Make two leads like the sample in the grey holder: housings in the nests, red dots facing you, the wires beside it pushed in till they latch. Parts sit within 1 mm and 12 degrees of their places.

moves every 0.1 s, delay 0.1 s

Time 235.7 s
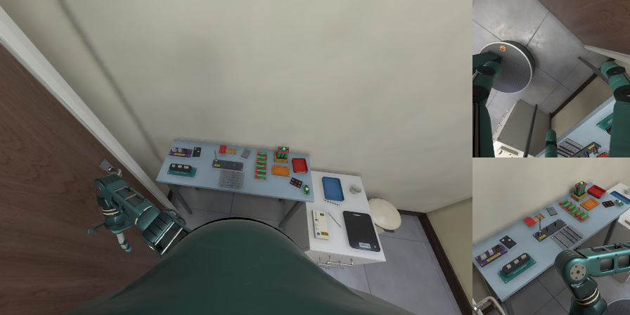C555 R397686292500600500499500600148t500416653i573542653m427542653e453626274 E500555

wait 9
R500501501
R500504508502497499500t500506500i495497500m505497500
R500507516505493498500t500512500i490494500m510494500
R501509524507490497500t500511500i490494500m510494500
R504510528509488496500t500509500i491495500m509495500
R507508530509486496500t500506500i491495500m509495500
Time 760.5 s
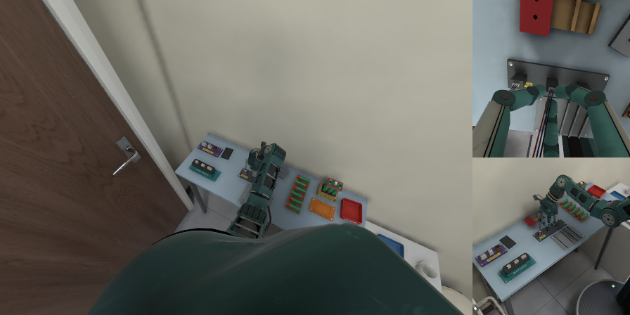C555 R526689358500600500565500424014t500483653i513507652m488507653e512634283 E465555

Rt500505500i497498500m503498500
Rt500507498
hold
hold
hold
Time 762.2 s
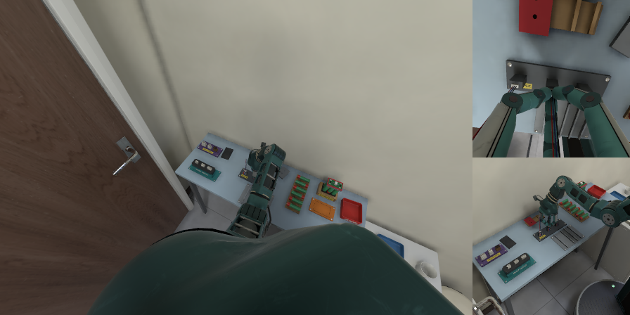C555 R526690358500600500565500424003t500491652i509505652m491505653e512634283 E465555

hold
Rt500498500i502501500m498501500
Rt500498500
Rt500498500
Rt500498500i502501500m498501500
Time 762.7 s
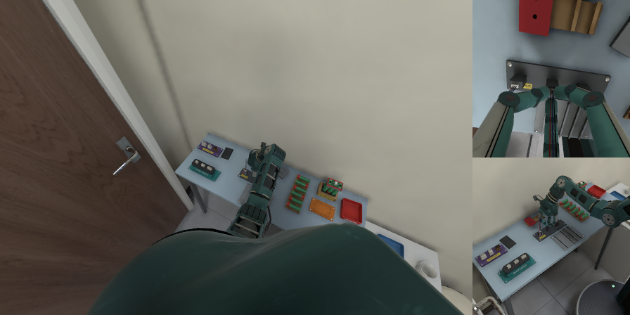C555 R526690358500600500565500424011t500487652i513507652m488507653e512634283 E465555

Rt500498500
Rt500498500
Rt500498500i502501500m498501500
Rt500498500
Rt500498500
R500499500t500490500i509505501m490506500
R500496500i509505501
R500492500
R500485499m497502500
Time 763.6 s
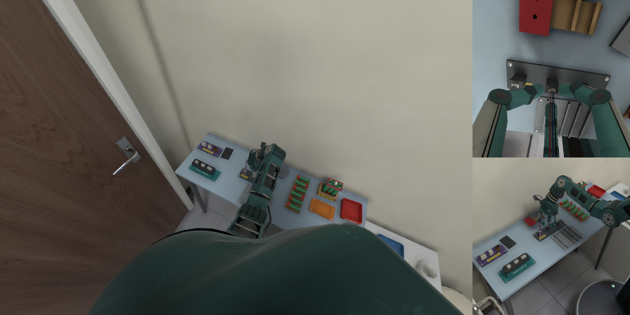C555 R526689358500600500565500424030t500477652i520512653m479512653e512634283 E465555

R500478498
R500470499
R500464500
R501461500
R500462499
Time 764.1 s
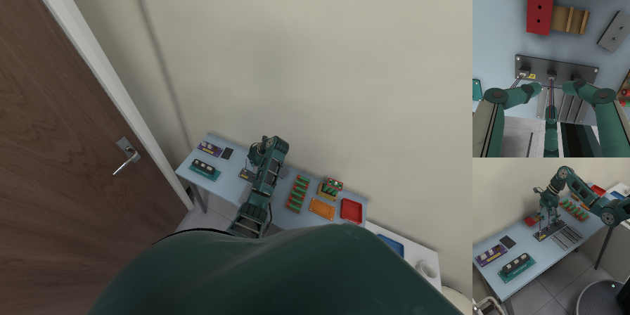C555 R526676357500600500565500424036t500475652i523513653m476514653e512633284 E465555

R499467497
R497472494
R494480485
R490487476
R487493469
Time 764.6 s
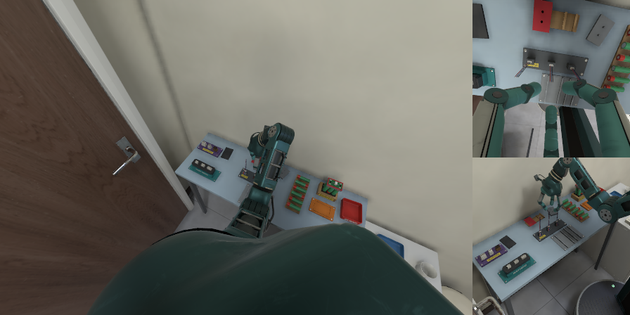C555 R524659352500600500565500424036t500475652i523513653m476514653e513633284 E465555

R486497466
R487500467
R489500472
R492500480
R495500487
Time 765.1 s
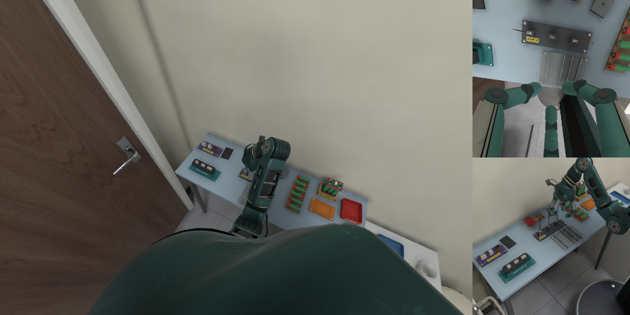C555 R518657336500600500565500424036t500475652i523513653m476514653e508640274 E465555

R497501494
hold
R500500500
hold
hold
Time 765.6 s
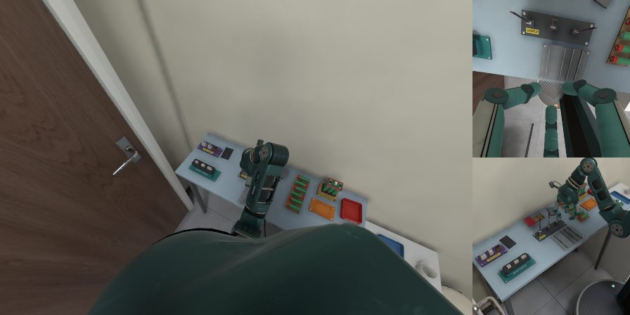C555 R517657333500600500565500424036t500475652i523513653m476514653e508641273 E465555

hold
hold
hold
hold
hold
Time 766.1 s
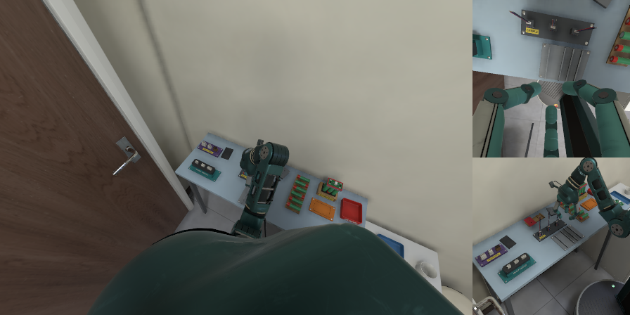C555 R517657333500600500565500424036t500475652i523513653m476514653e508640273 E465555

done
